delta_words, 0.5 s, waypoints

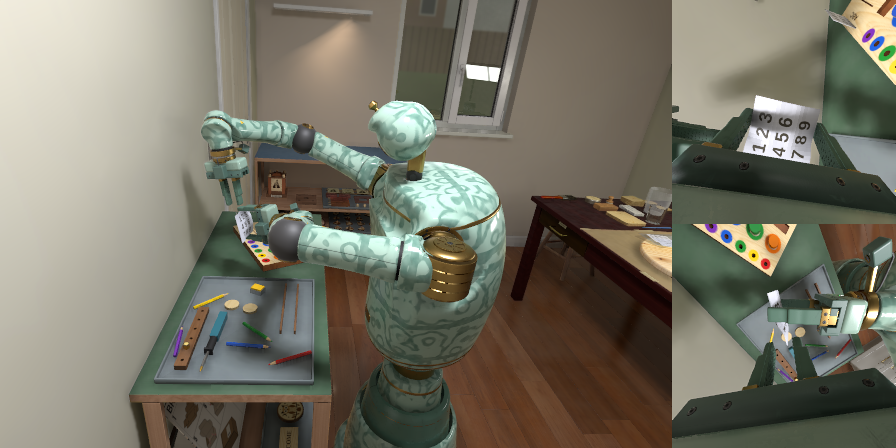R -269 441 1094, 19 98 -5, 94 -19 -28, 25. L -243 525 1127, -83 23 50, 23 97 -6, 83. Base. Camera 735, 3 41 91, 100 -6 0

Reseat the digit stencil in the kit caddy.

R right 0 tipaway 0 L left 4 up 5 away 5 cw 1 tipleft 2 close 1 B500501500
